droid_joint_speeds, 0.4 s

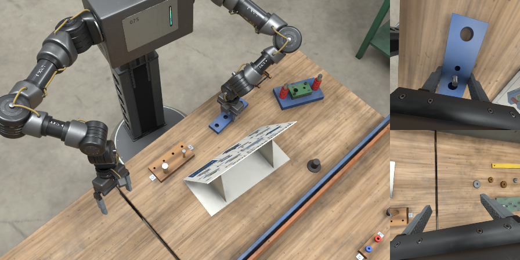R joints 108 53 -117 112 -67 -18 -57, 560 -391 271, 40 -11 -91, 35 -90 26, 110. L joints 72 30 -118 112 -60 -28 94, 368 217 17, 0 0 -100, 96 26 0, 56. Torso joints 906. Base. Camera 1124 -446 1679, -41 26 -88, 53 85 1

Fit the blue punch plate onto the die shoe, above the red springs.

[0.00, 0.00, 0.00, 0.01, 0.00, 0.00, 0.01, 0.00, 0.39, 0.28, 0.10, 0.43, -0.28, 0.26, -0.01, 0.58, 0.001, 0.000, 0.000, 0.000]
